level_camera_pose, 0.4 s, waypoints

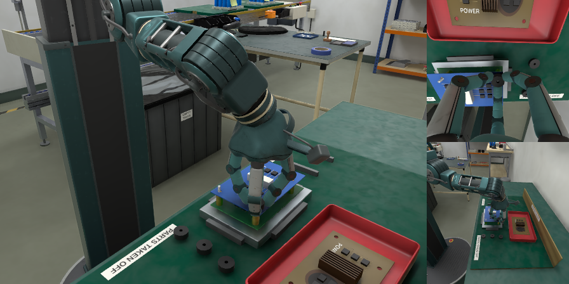R 71 345 466, 0 100 0, -95 0 -30, 20, tips 0 -18 152, 15 9 152, -16 9 152. Base. Camera 428, 0 46 89, 100 0 0
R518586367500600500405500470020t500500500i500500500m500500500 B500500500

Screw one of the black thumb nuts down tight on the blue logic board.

R518586367500600500414500551018t500499500i501500500m499500500
